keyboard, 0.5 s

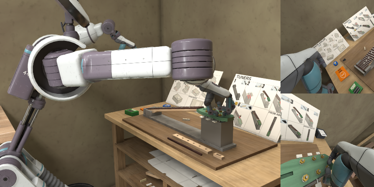R 340 399 1220, 6 100 -4, 96 -7 -28, 5, tips 24 41 133, 27 76 136, 9 55 86. L -82 216 1882, 1 100 0, -94 0 -35, 42, tips 22 -16 147, 21 -101 148, 9 -55 93. Base. Camera 566, -1 23 97, 100 4 0

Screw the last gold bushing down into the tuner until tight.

R> d2 w1 q47 j1 x1 middle 0 -1 5
